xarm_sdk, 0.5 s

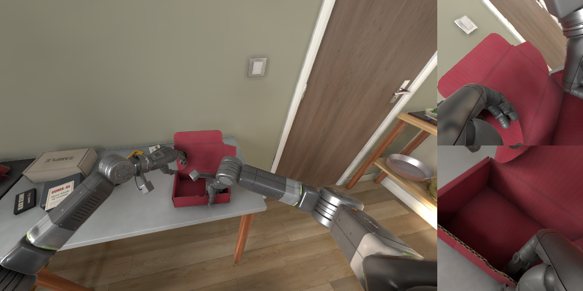R 451 -75 814, -28 21 -94, 96 1 -29, 0, tips 16 32 124, 22 44 124, 5 44 121, -10 43 56, -22 42 51. L 553 26 924, 30 -31 -90, -46 78 -43, 29, tips 15 -24 125, 24 -69 126, 6 -67 125, -10 -40 66, -21 -39 59. Base. Head -14 37. Camera 95 -20 1390, 75 -19 -63, -24 -97 1
right.set_servo_cartesian([450.7, -75.4, 813.8, -163.0, -12.1, 87.1])
right.set_gripper_position(0)
right.move_thumb(15.6, 31.7, 124.2)
right.move_index(21.7, 44.2, 123.5)
right.move_middle(5.1, 44.1, 121.1)
right.move_ring(-9.8, 43.2, 56.0)
right.move_little(-22.1, 42.0, 51.2)
left.set_servo_cartesian([552.9, 25.9, 924.0, -154.6, 5.3, -146.8])
left.set_gripper_position(254)
left.move_thumb(14.9, -24.3, 124.8)
left.move_index(24.3, -69.1, 125.5)
left.move_middle(6.1, -66.8, 124.9)
left.move_ring(-9.7, -40.3, 65.9)
left.move_little(-21.0, -38.9, 59.4)
base.move(0.0, 0.0, 0.0)
head.move(-13.7, 36.9)

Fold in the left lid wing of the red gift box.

right.set_servo_cartesian([444.6, -76.0, 800.3, -160.8, -11.3, 87.3])
right.move_thumb(17.7, 57.5, 114.2)
right.move_index(19.8, 36.2, 119.6)
right.move_middle(5.0, 37.8, 117.6)
right.move_ring(-9.9, 42.8, 55.8)
right.move_little(-21.8, 41.9, 51.5)
left.set_servo_cartesian([567.9, 16.5, 919.3, -154.1, 8.2, -148.2])
left.set_gripper_position(288)
left.move_thumb(15.0, -21.8, 124.3)
left.move_index(24.1, -71.7, 125.2)
left.move_middle(6.5, -74.3, 125.7)
left.move_ring(-9.9, -40.1, 65.3)
left.move_little(-20.8, -38.8, 59.5)
base.move(-0.1, 0.0, 0.0)
